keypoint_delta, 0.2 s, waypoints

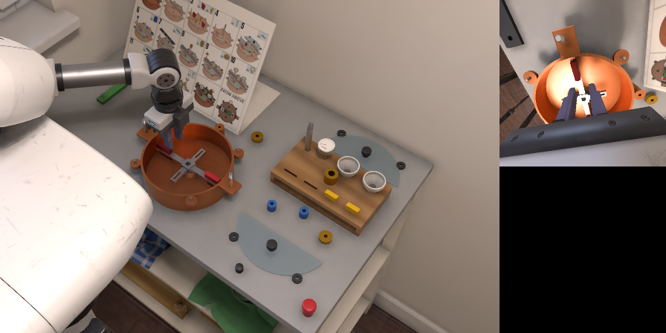R -173 1037 872, 0 100 0, 60 0 80, 24. Base. Camera 1949, 0 80 61, 100 -1 0

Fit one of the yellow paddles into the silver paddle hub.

R551493479496499496502499503
